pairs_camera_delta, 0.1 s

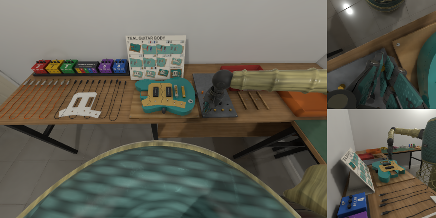R 264 3 707, 1 58 82, -76 -53 38, 8. Base. Head 7 55. Camera 636, 0 -57 -82

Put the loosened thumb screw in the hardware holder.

position x=+4 y=-4 z=+5 grip=-8 | base forward=+0 left=+0 turn_left=+0.0 | head pan=+0.0 tilt=-0.1
